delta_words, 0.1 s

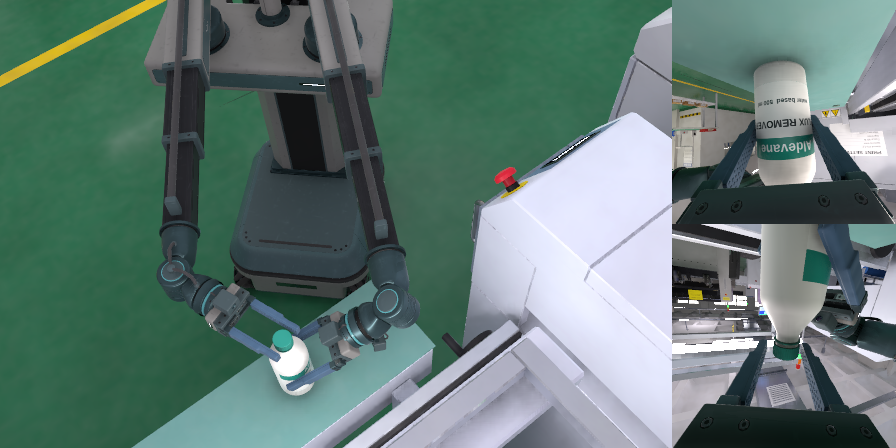R -191 1119 494, 84 -1 -55, 55 0 84, 47. L -197 1234 496, -85 48 -23, 26 0 -97, 69. Camera 2229, -7 84 54, 100 9 0

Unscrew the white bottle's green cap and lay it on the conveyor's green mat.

R right 1 up 1 cw 11 L down 1 close 10
